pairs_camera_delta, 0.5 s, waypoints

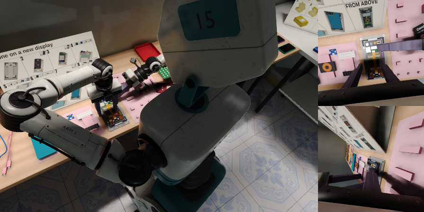R -229 -35 994, -78 62 9, 33 29 90, 0. L -235 19 942, -12 58 81, 84 -37 40, 64. Base. Camera 1665, 12 -58 -81

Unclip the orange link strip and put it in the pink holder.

R: position x=-2 y=+9 z=+13 rotation rx=+0.5 ry=+1.5 rz=-1.0 | L: position x=+10 y=+2 z=+20 rotation rx=+0.2 ry=+0.3 rz=-0.2 | base forward=+0 left=+0 turn_left=+0.0
